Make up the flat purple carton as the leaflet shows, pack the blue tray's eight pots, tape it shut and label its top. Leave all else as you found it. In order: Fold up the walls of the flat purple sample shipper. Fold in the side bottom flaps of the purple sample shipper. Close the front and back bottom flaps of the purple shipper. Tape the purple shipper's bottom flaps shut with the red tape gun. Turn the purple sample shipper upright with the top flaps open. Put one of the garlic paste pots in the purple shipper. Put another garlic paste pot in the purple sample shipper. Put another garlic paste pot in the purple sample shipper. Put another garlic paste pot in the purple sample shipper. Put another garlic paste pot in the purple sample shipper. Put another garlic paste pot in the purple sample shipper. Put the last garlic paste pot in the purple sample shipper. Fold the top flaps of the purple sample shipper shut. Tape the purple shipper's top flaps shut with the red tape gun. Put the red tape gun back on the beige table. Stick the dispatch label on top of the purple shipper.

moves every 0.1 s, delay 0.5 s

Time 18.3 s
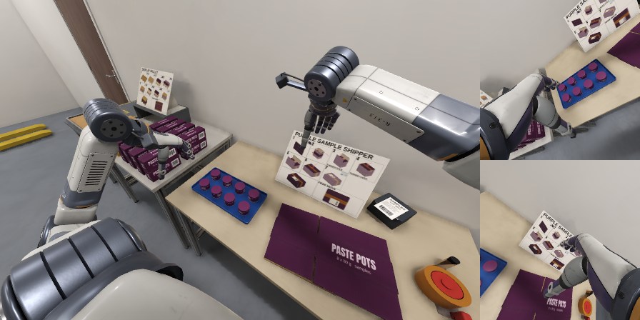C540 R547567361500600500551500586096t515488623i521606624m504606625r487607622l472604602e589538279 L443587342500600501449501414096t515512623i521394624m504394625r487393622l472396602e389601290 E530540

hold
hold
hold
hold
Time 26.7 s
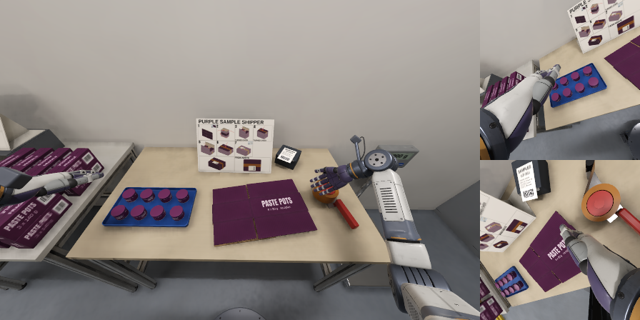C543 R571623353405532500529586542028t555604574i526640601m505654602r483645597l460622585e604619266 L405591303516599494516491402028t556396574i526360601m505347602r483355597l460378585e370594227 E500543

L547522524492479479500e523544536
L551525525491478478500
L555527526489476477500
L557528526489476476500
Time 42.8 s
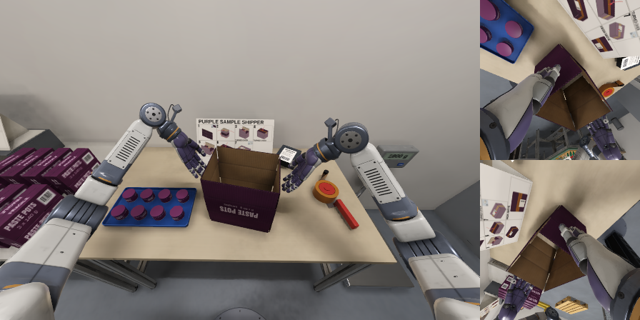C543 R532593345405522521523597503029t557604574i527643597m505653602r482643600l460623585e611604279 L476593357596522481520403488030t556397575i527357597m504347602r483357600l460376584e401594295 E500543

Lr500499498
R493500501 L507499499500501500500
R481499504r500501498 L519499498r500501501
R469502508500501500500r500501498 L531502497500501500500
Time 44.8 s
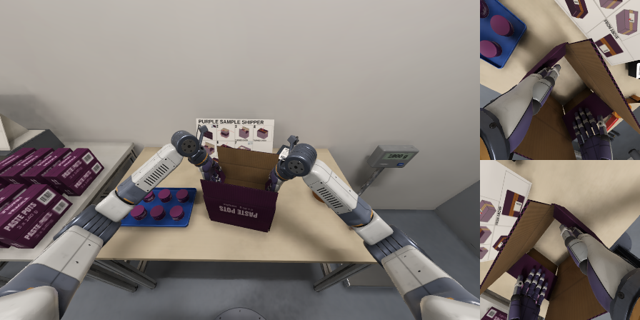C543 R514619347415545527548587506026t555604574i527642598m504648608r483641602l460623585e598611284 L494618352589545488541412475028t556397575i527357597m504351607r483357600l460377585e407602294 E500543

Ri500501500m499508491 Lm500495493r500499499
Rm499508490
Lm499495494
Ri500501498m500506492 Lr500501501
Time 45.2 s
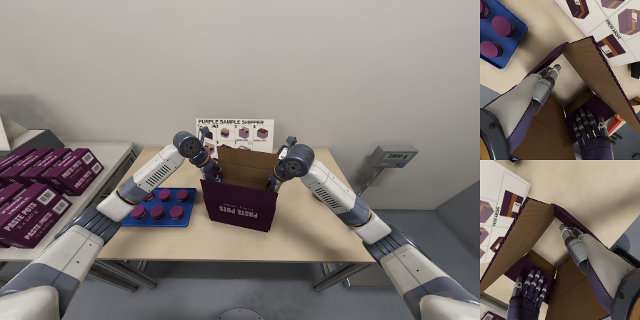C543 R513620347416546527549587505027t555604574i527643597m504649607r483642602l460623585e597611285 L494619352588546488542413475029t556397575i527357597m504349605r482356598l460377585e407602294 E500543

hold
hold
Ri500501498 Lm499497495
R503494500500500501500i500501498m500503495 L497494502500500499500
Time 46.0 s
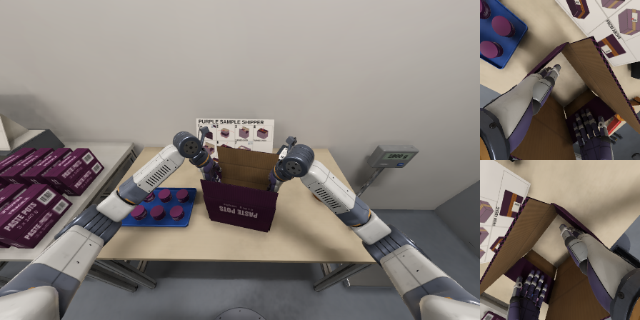C543 R513620347415546527549587505030t555604574i527643598m504656599r482642602l460623585e597611284 L494619352588546488542413475030t556397575i527357597m504346601r482355598l460377585e407602294 E500543

R510456493509488508500m501504495 L484468488517518495500m500497497
R512459491513481506500m500498503 L484480484527526498500m500502502
R515466490517475503500m500496506 L481488480530528499500m500503504
R517469489519472502500 L479491477530528499500
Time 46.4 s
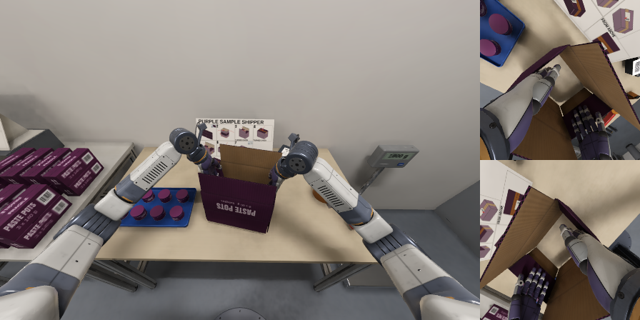C543 R513614347413542527545589506029t555604574i526641600m504655600r482642602l460623585e598610284 L494612351591539486535410475030t556397575i527357597m504347601r482355598l460377585e407601293 E500543

R517471487520471502500 L478492476530527500500
R517472488520472502500 L478493476530527499500
R516476491519472501500 L479493476530527499500
R515481498519472501500 L480495475530528500500
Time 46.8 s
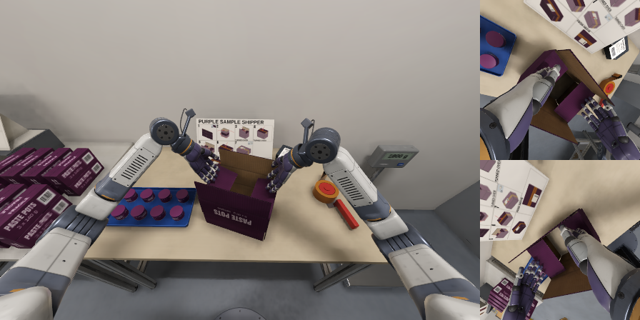C543 R516597344406529517532592521030t555604574i526641600m505657596r482642602l460623585e603607284 L488599346590535473519415452031t556397575i527357597m504344599r482355598l460377585e400599291 E500543

R513488506519471501500 L482498475530528500500
R511495515520471501500 L485501477529529501500
R510502522520472501500 L489503480526530504500
R509507527520472502500 L492504482525531507500
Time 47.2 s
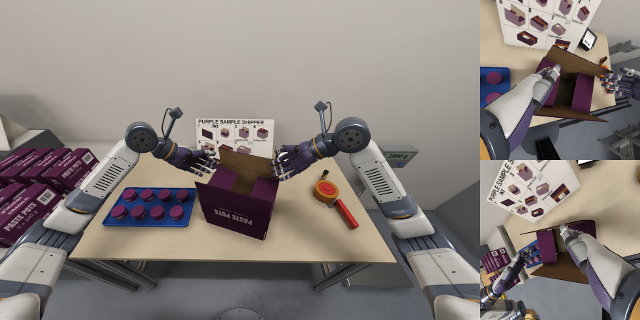C543 R523584338404526487515582555029t555604574i526641600m504654602r482642602l460623585e610602282 L479596336576550459493443418030t556397575i527357597m504346602r482355598l460377585e390599281 E500543

R508510530519472501500 L495506483525531508500
R507511531520472501500 L496508482525531508500
R507511531520472501500 L496510481525531508500
R506512528520472501500r500503496 L497511481525531509500
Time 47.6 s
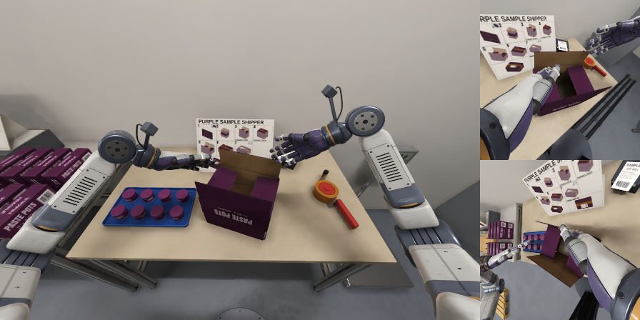C543 R529579339415533458487564576029t555604574i526641600m504654602r482642602l460623585e609599285 L471595326559568457459480411030t556397575i527357597m504346602r482355598l460377585e382599271 E500543

R503513525520472501500 L499511482525531508500
R498521520517477501500 L503514483523529508500
R491533516512485500500 L508519482521526507500
R487540510506493500500 L518524484515518505500
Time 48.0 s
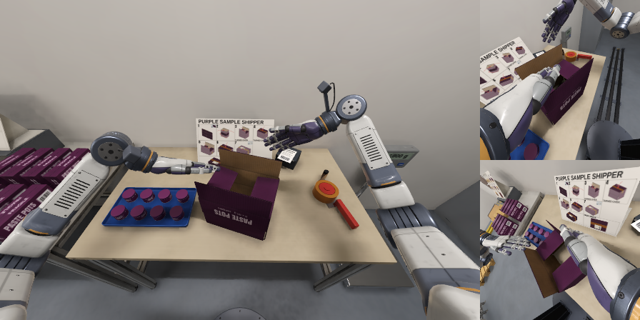C543 R533583350435545439455542579029t555604574i526641600m504654602r482642602l460623585e601595294 L467598318533588465425502434030t556397575i527357597m504346602r482355598l460377585e381598270 E500543

R484540503 L530530488507509502500
R485535500 L535530493
R487528499 L530525496
R492518500 L520520497l501504505
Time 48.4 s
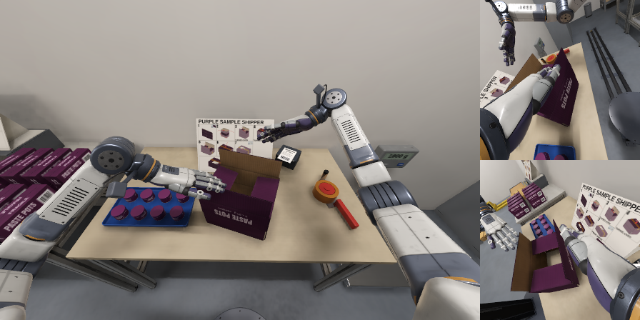C543 R535589360459561432427522564029t555604574i526641600m504654602r483642602l460623585e591588305 L466604312511599489404508473030t556397575i527357597m504346602r482355598l460377585e381598269 E500543

R496509500 L510515497
Ll504509514
R501501501 L500508499496501505500l505511517
Ll506512519
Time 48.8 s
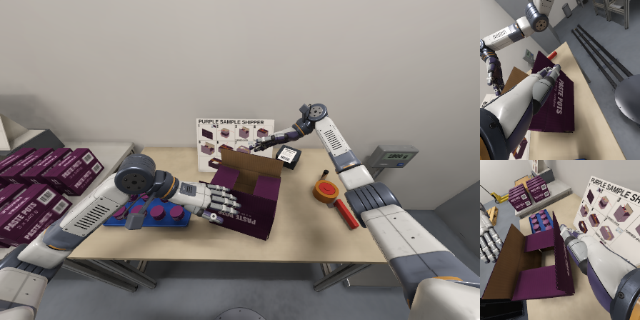C543 R530605362463565433422519560029t555604574i526641600m504654602r483642602l460623585e585593305 L476614308507600502401507491030t556397575i527357597m504346602r482355598l458372578e386604271 E500543

R502500500501500499500 L501507500l507514521
R506500491505499498500 L505504504495502505500l507514521
R512501480510497497500 L510502508l507516521
R516502474513497496500 L513500510495503506500l507516520
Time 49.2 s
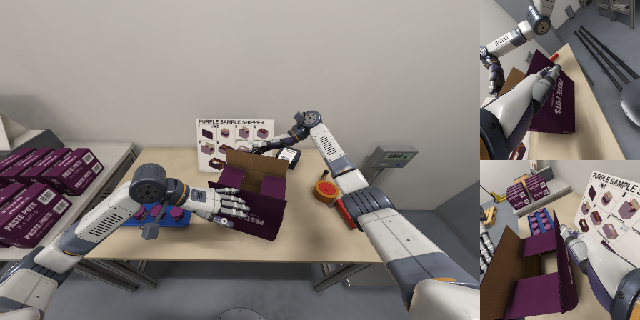C543 R527610362463565433423519561029t555604574i526641600m504654602r483642602l460623585e585595304 L482617307510599504401510490030t556397575i527357597m504346602r482355598l456368569e389608270 E500543

R516502473514496496500 L513500512495503506500l506517519
R513504474516494496500 L510503514495502506500l505518519
R510507474518492495500 L507506517495500506500l504518517
R507513476521489493500i503501498 L502509518495498506500l502517514
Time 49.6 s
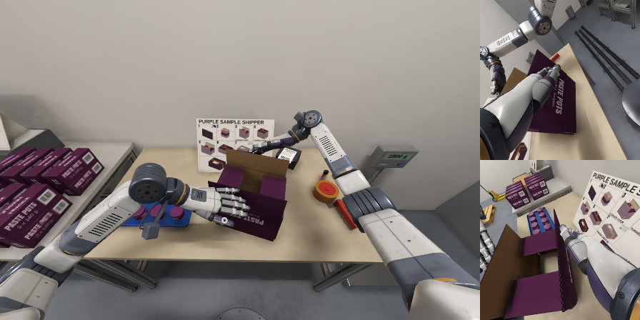C543 R528610361465567435423518561029t555604574i526641600m504654602r483642602l460623585e587596303 L482616308511599505401511490030t556397575i527357597m504346602r482355598l457370574e390608271 E500543

R506518478523487492500i504500498 L498510519496497505500l501515512
R509522480522486491500 L496511520497495503500
R513522482520487492500i504496503 L496512519497495502500r498500500l499509505
R519520485515489493500i505496504 L497514517498494502500l497502501
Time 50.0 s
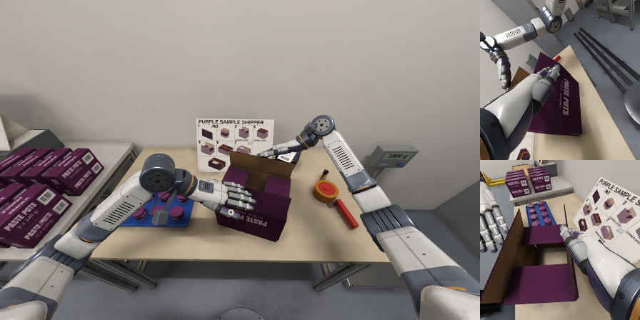C543 R534611350472581449420510559029t555604574i524643598m504654602r483642602l460623585e597602293 L487614313511599505401511492030t556397575i527357597m504346602r482355598l463376584e395608278 E500543

R525520486511491494500t497501501i506495504 L498516515499493502500m496500500l495493495
R529519489508493495500i507498500 L500518511499492502500i498500500m498502502l496488492
R531519490506493495500 L502519509499490501500l497490492
R532522491505493495500t498501501i508497501 L503520505499488501500l498493493
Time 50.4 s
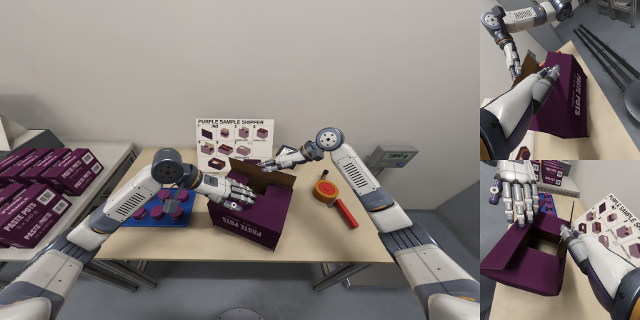C543 R538617343487596474413501549031t555604574i524646594m504654602r483642602l460623585e605605283 L487617319507600502401507490030t556397575i527357597m504346602r484355597l468391598e398608281 E500543

R529523493505494496500i507497502 L505518502499487501500i497503504l499494494
R522522496t495502500i508495507 L508511501501484497500t499500502i499502502l499495495
Rt493503500i508492512 L512504502503480493500t498501503i500501501
Rt492503500i509489515 L518505506504477492500l499499499
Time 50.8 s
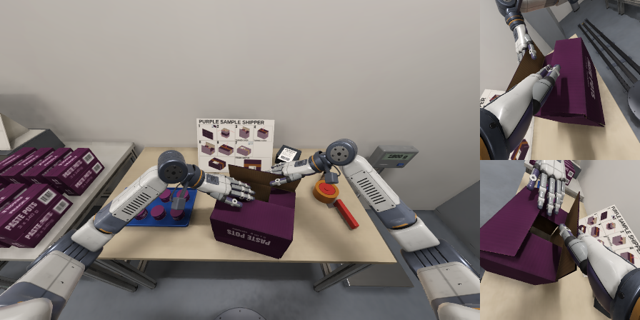C543 R546621339495600493408498540031t558603574i522645594m504654602r483642601l460623585e614606274 L487622325507600502402507483032t556397575i531353592m504346601r482355597l462387595e399610281 E500543

Rt493503500i509486518 L522509510504476493500t494499503
R505513500498497497500t492503500i510485519 L521512511504479494500t496500503
R505513499i510485520 L516514509503484495500t495499503l496499498
Rt491503501i511483521 L511517507502489497500t494499502l496500499
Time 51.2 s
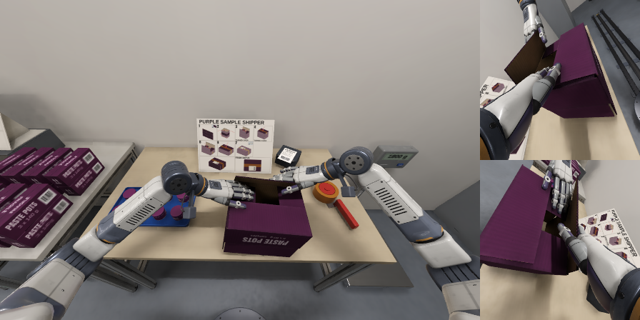C543 R555624336498600502406498535036t560602574i525652583m504654602r483642601l460623585e621604266 L490627325509600504406510467030t560397572i526357597m505346602r483355597l461377586e400614276 E500543

R506511498i512482522 L507519505501492499500t495499502l496501500
R511503496i513482522 L504519505500494499500t497500502l496500498
R516492495i514482520 L501517505500495499500t497500501r495498498l495499497
R520482493i515483518 L499511504t498500501r495497497
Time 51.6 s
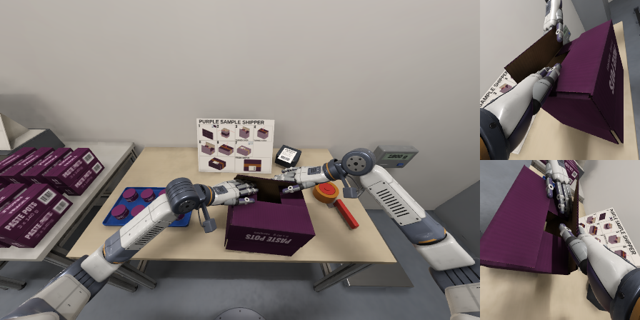C543 R556624336497600502407496536035t559603574i521652582m504654602r483642601l460623585e621604265 L498629327518597514421523443030t558397574i527357597m504347602r483355598l463377585e405622268 E500543

R521476492i516486513 L498505504t500500501r493497497l494498496
R518475493t491503500i517489509 Lt502501501r491497497l496499496
R514478495t490504500i518489508 Lt501501501r488498497l501497496
R508486497t490504500i518492505 Lt505503501r487499498l503497497
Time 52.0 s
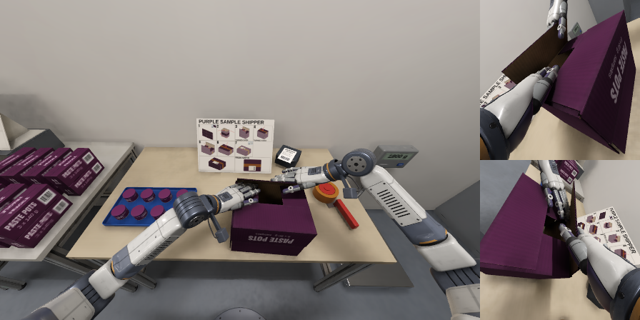C543 R557624336498600502407497537033t558603575i520648590m504654602r483642601l460623585e621603264 L501635327522596520428529437029t552395575i527357597m504347602r488357599l462379588e409627262 E500543

Rt494502500i513496501 Lr490499498
Ri509500498 Lt503502500m499499499r489499498
Rt499500500i505503496 Lt502501501r489500499l500499498
Rt504498500i501507494 Lt501501501r489500498
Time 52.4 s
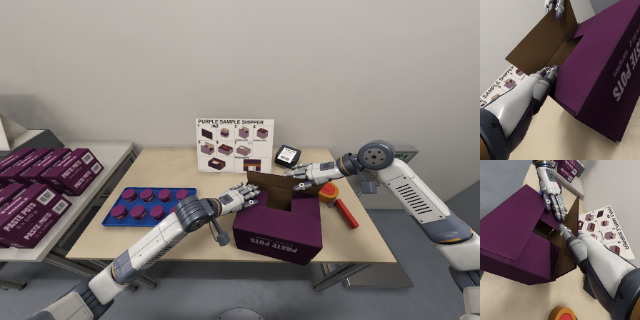C543 R564616333501600501407500537026t557603575i522635605m504654602r483642601l460623585e625598262 L502636327522595521429531436028t552395575i527357597m506347602r491354596l457379587e408628259 E500543

Ri501507494 Lt501501501r491501499
Ri499506495 Lt504501500r493501498l500499498
Rt503499500i498506495 Lt505502500r495501499l500499499
Ri496506495 Lt505502500r496500498
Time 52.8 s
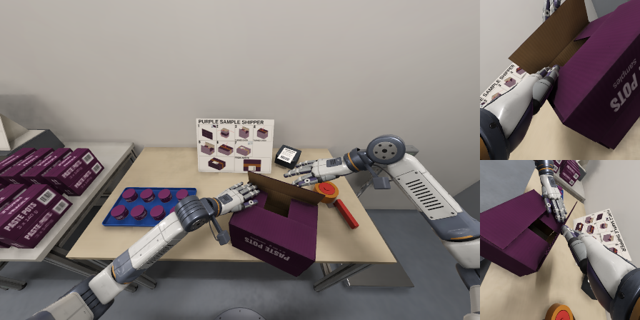C543 R566612332500600500406500534020t550606574i540628609m504654602r483642601l460623585e626596263 L501637327522595521430530436029t553396575i527357597m505347602r484354596l460376584e408628260 E500543

Ri494506495 Lt505502500r496501499
Ri493504497 Lr497500497l499498498
Ri492502499 Lr497500497
R509499507i494500500 Lt502501501r498499496
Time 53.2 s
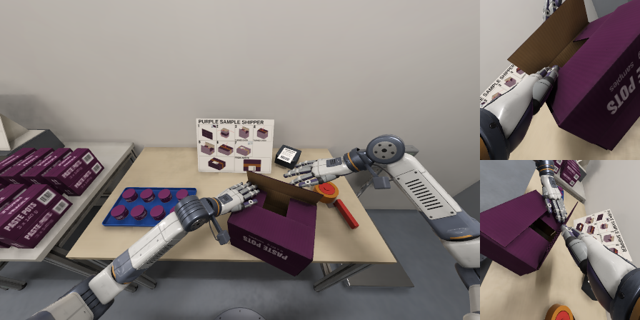C543 R566612332500600500406500533025t553605574i540636603m504654602r483642601l460623585e626596263 L501637327522595521430531435029t552395575i527357597m504346602r479354597l460378586e408628260 E500543

R520497516 Lt502502501r499502499
R525496513497508504500t499500501 L496495500t502502502r499500499
R522497501492519509500 L493485499m500501501
R516498486488528513500 L489477498r500499500
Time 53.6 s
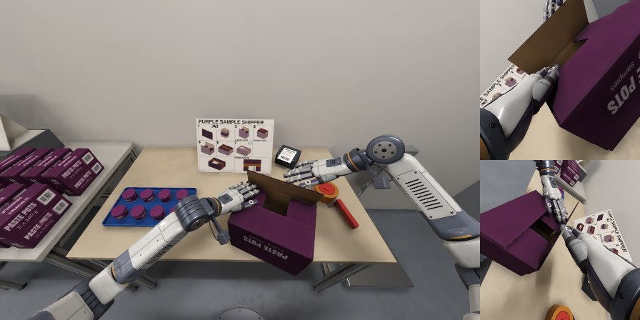C543 R566612332500600500406500533029t556604574i533643597m504654602r483642601l460623585e626596263 L501637328522595521430531435029t555396574i527357597m504346602r479354596l460376585e409628260 E500543

R510498476486533515500 L486474499r501499500
R507498472485534515500t501500500 L480474503
R506499472485534515500e510496448 L473474508t500500501m500499499r503501503
R506500472485534516500e500508448 L469475509497499499500r502500502
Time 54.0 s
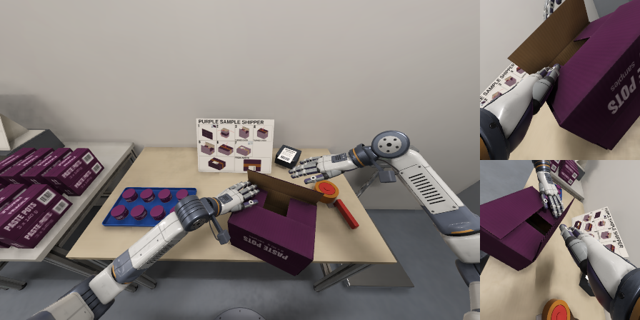C543 R572611336498600499407499536029t556604574i527643597m504654602r483642601l460623585e627595263 L501636327522595520431530435030t556396574i527357597m504346601r479355593l460376585e409627259 E500543

R505501471485534516500t501500500e491519447 L469474505492499497500t498499500r502501502
R505500471485534516500 L475476498482497494500t498499499r501501502e486484510
R505501472485535516500t501500500 L481479493471496490500t498499499e493488513
R502503476485535516500t499501500 L487483490463495488500e499492514
